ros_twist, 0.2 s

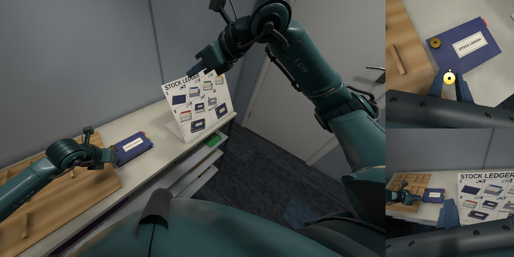R 487 -96 372, 55 56 -62, 72 -70 1, 0. L 466 240 62, 49 -8 -87, -17 -98 0, 24. Base. Camera 109 -17 521, 70 -15 -70, -21 -98 0

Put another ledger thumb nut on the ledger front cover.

right_twist: {linear: {x: 0.000, y: 0.000, z: 0.000}, angular: {x: 0.00, y: 0.00, z: 0.00}}
right_gripper: {position: 0.000}
left_twist: {linear: {x: 0.023, y: -0.007, z: -0.006}, angular: {x: 0.00, y: 0.00, z: 0.00}}
left_gripper: {position: 0.014}
cmd_vel: {linear: {x: 0.000, y: 0.000}, angular: {z: 0.00}}
